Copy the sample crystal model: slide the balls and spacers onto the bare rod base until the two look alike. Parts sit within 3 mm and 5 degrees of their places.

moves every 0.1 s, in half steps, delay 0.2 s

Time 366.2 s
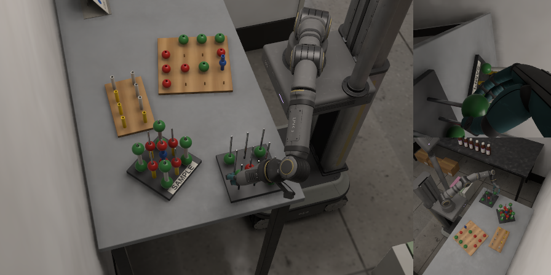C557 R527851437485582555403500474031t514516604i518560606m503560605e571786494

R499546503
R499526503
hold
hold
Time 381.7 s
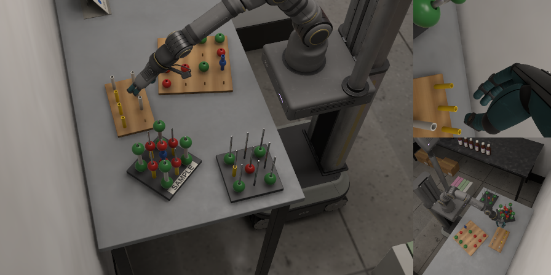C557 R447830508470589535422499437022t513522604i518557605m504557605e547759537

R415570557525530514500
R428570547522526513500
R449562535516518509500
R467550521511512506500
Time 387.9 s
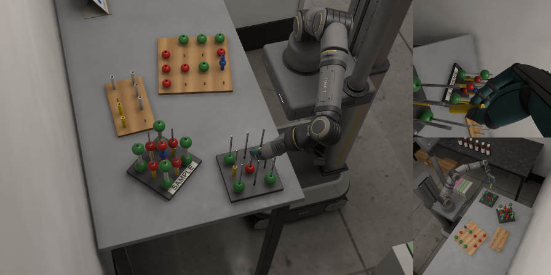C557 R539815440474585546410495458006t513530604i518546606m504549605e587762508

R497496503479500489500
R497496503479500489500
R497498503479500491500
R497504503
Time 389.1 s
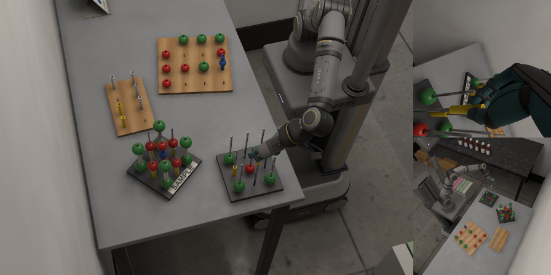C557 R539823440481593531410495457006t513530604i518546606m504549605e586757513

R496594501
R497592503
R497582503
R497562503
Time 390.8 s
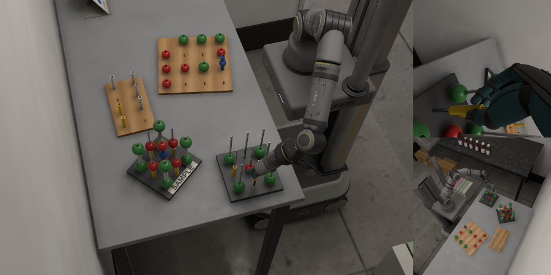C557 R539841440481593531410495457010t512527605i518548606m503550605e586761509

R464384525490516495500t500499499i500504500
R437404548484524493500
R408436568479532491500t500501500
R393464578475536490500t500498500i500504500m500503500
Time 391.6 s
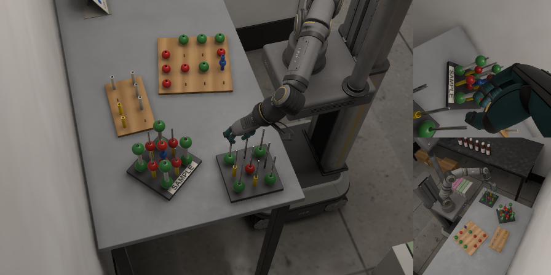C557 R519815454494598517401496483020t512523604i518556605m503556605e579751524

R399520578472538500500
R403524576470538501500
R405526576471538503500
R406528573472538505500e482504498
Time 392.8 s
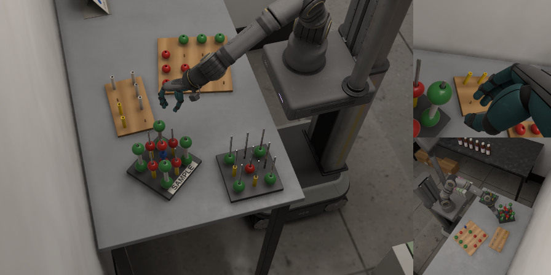C557 R470829490482594472414499551022t512522604i518556606m503556605e566754523

R403550576478538519500
R402552574479538519500
R409552570481534518500
R420550564485530517500
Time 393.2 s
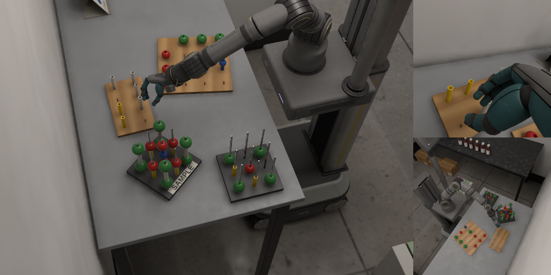C557 R452838504464587465430500571022t512522604i518556606m503556605e556763517

R437542548488522513500
R455530535493516509500
R474516521496508506500
hold
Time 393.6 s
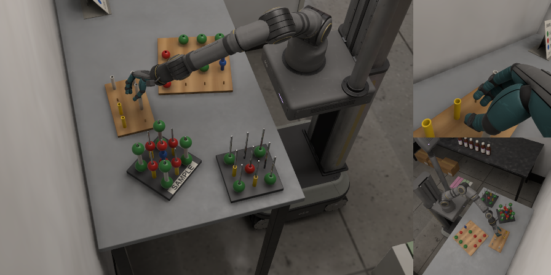C557 R440845512453581465440501580022t512522604i518556606m503556605e548772514

hold
hold
R500500500
hold
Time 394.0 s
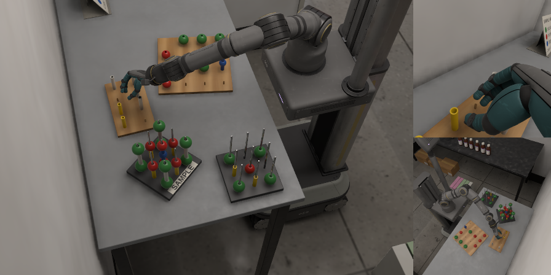C557 R438846514451580465442500582022t512522604i518556606m503556605e547774514

hold
R492506497
R486512491
R477522485
R473528480
R476530482
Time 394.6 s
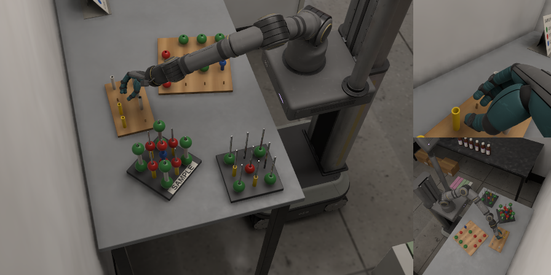C557 R436848513451580465442500582022t512522604i518556606m503556605e545776513

R478528483t500502500i500499500m500498500
R484524487t501504499i500497499
R488520492t500502500i500497500m500498500
Rt500504500i500495500m500495500
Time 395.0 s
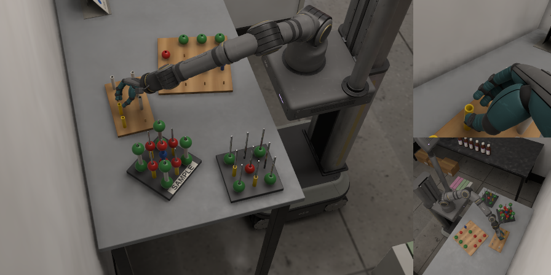C557 R432853510451580465442500582021t512523604i518556605m503556605e542782513

R496506500m500495500
Ri500495500m500495500
R501502502t500503500i500495500m500495500
Rt500503500i500495500m500495500
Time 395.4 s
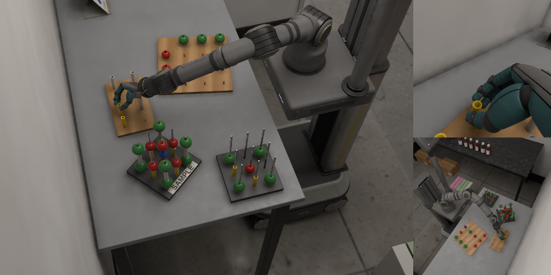C557 R431855509451580465442500582012t513527604i518551605m503551605e541784512

R501500502t500499501i500494500m500499500
Rt500499500i500496500m500499499
R498498501t500505499i499497499m500498499
R501484502t501511497i499496498m500497499
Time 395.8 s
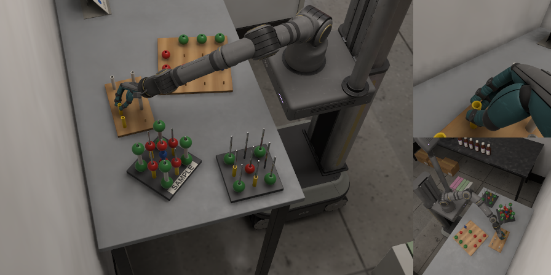C557 R431855509451580465442500582008t513526605i518546606m503548606e541784512

R503464501t501510497i499497498
R513440495t501509497i500496498m500496499
R527424487500502500500i500495498
R557422476502504499500t500507498m501495498
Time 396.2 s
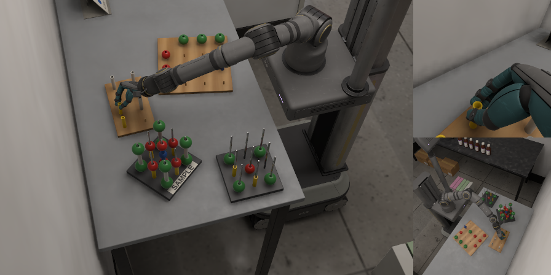C557 R432850509451580465442500582005t513529604i518546605m503548606e542781513

R584426463
R604434453503504497500t500507498i499495498m501494497
R613440449503506497500t500509497i499494498
R615444449505506496500t500510497e600448493
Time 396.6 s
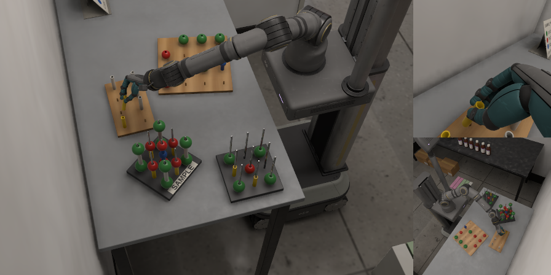C557 R442839504451580466443500582005t513529604i518545605m504548606e555770510

R617448448503506497500e598452503
R617450448503506497500
R617452448503506497500
R620454449505506496500
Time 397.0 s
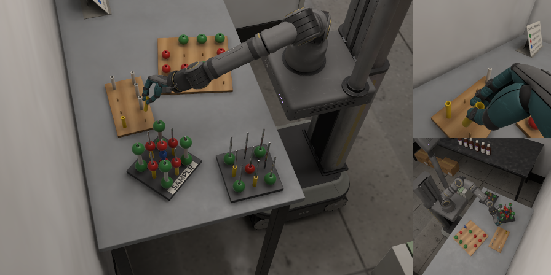C557 R461830495451582469446499584004t513529604i518545605m504548606e571762510

R619456447505506496500
R621458447505508496500
R621460447
R621464447504506499500
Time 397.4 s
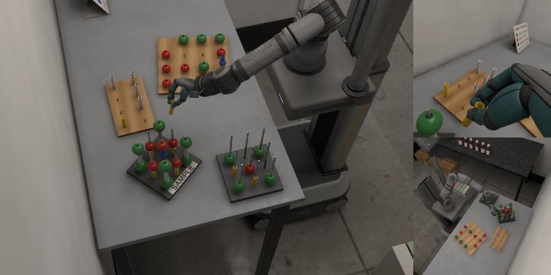C557 R481822486451583473449498586004t513529604i518545605m504548606e585757514

R621466447503506497500
R622468444505508496500
R622470444
R625474445503506497500
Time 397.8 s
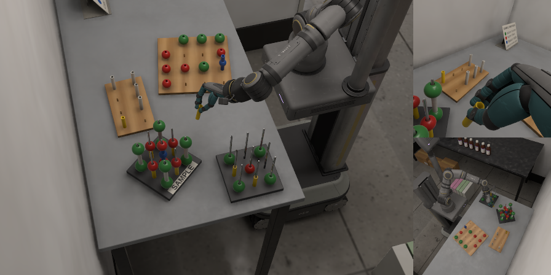C557 R502816477452584476452497587004t513529604i518545605m504548606e595754518

R625480445503506497500
R625486445503506497500
R624494443503506497500e519512488
R615504449503504497500e511512485
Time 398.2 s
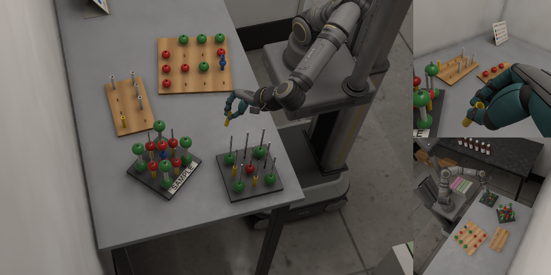C557 R523812467452585479455497589004t513529604i518545605m504548606e601755519

R600512454503504497500e506514483
R577516466e505516481
R553516475e502512484
R529512487e500508489
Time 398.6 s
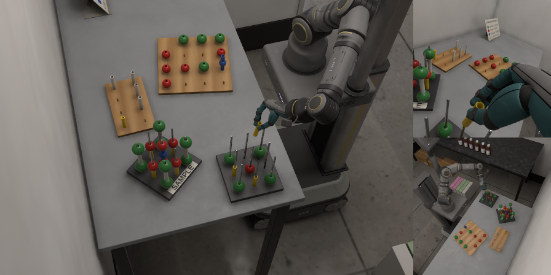C557 R542812459453586482457496590004t513529604i518545605m504548606e603757517

Rt499507498i500497499e498504494
hold
Rm500495498
hold
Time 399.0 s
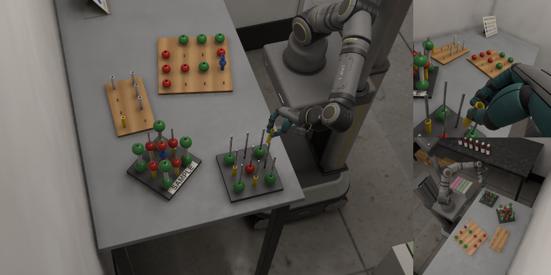C557 R548814456453586482457495590005t513529604i518545605m504548606e603758516

hold
R496500501504502494500
R496500501506504487500
R494500502510506481500
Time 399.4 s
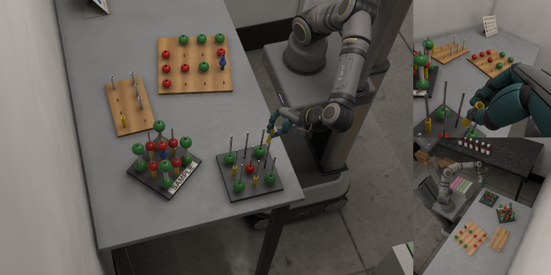C557 R548814456453587482457496590005t513529604i518545605m503548606e603758515

R494500500510506481500
R494498500510506481500
R494500500510506481500
R496506501
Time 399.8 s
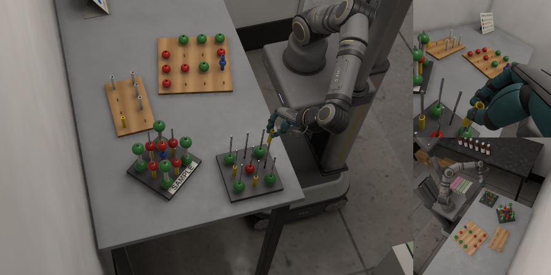C557 R548815456461591488460495591005t513529604i518545605m503548606e600760512

R496514501
R496518501
R497522503
R499528503
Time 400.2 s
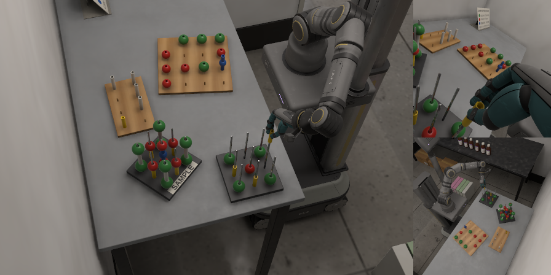C557 R547817456468594493461494592005t513529604i518545605m503548606e598761510

R499538503
R498550501
R498562501
R498576501
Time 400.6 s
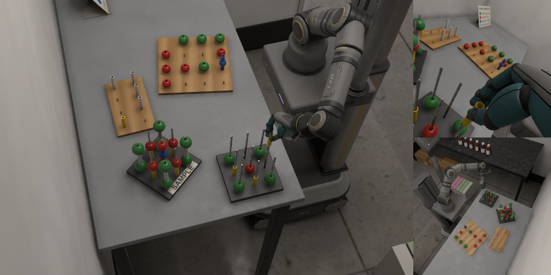C557 R547821456467594493462494592005t513529604i518545605m503548606e599763509

R499590503
R499598503
R499600503t499508498m500494497
R499590503t499509497i499496498
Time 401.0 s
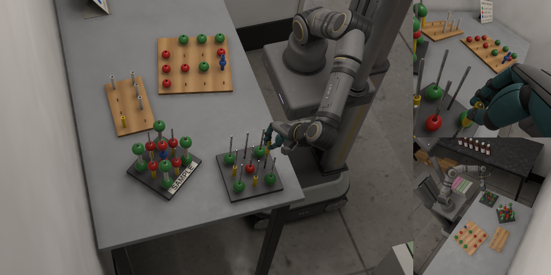C557 R547837456467594493462494592005t513529604i518545605m503548606e600767505

R499576503t500510497i499495498m500493497
R499558503
R499540503m501494497
R499522503t499510497
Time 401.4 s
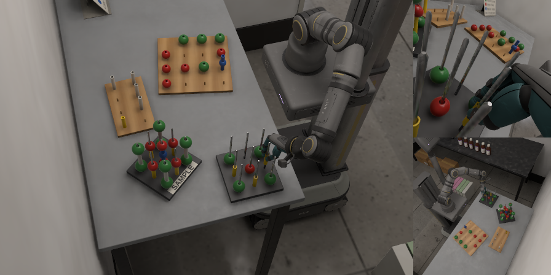C557 R547850456467594493462494592004t513529604i518545605m503547606e601773501

R499510503
Rt498507498i500497499m501496498
hold
Ri500498499
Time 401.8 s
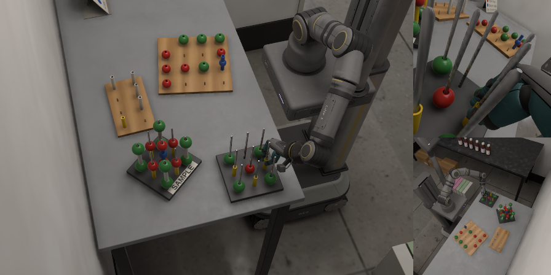C557 R547854456467594493462494592004t513529604i518545605m503547605e601774500

Rm500495498
Rt499504499i500499500m500497499
R499496503t501500500i500499500m500499500
R499488503t500499500i500501500m500501500
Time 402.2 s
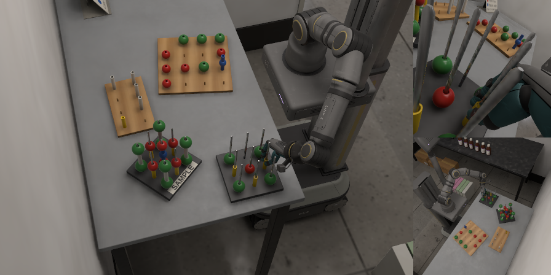C557 R547854456468594492461494592005t513529604i518545605m503547606e601774500

R498472501t500498500i500502500m500502500
R498446501t499498500i500503500m500503500
R498418501t499497500i500503500m500503500
R498392501i500503500m500503500
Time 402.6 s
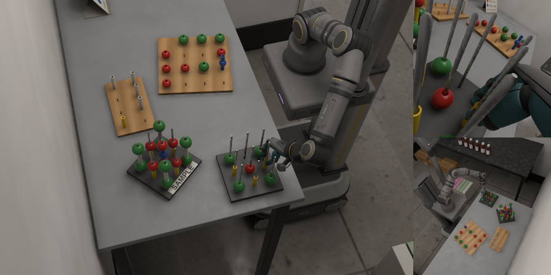C557 R547850456468594493461494592009t513526605i518547605m503549606e601772501

R498374501t500499500i500505500m500503500
R481376507502494499500t500501500m500502499
R452392521501486497500
R419420534502474495500
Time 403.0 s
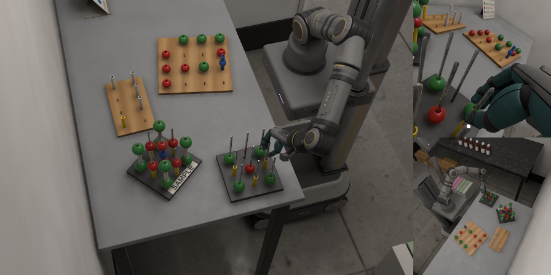C557 R547831456468594492461494592015t513524605i518552605m503553606e599764507

R390444543503466492500
R373464549503460492500
R366476552503456492500
R366484552504454494500t500497500i500504500m500504500
